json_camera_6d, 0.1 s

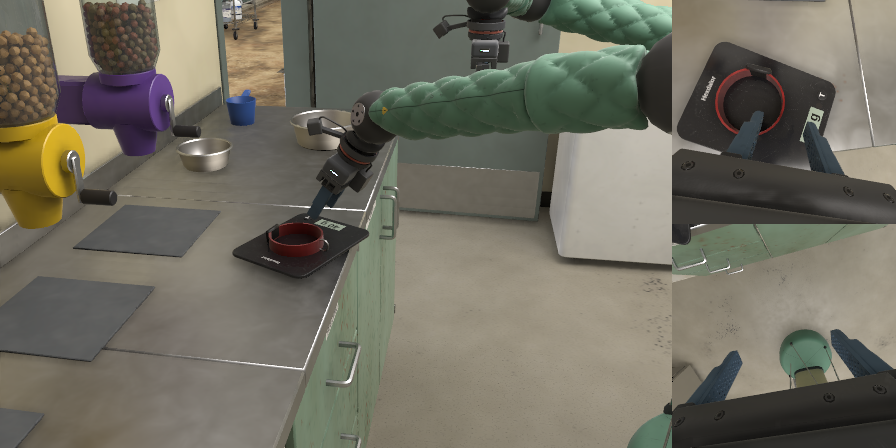R 281 -239 1295, 2 91 42, 19 -42 89, 110. L -24 -34 1223, -44 68 58, 47 -37 80, 50. Camera 564, -2 -91 -42
{"right": {"position": [0.281, -0.239, 1.295], "rotation": [-0.981, -0.064, 0.184, 0.194, -0.417, 0.888], "gripper": 0.110}, "left": {"position": [-0.024, -0.034, 1.223], "rotation": [-0.764, -0.626, 0.157, 0.470, -0.372, 0.801], "gripper": 0.050}}

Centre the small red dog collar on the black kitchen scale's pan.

{"right": {"position": [0.281, -0.239, 1.295], "rotation": [-0.981, -0.065, 0.184, 0.194, -0.416, 0.889], "gripper": 0.110}, "left": {"position": [0.001, -0.066, 1.201], "rotation": [-0.764, -0.626, 0.157, 0.470, -0.373, 0.800], "gripper": 0.050}}
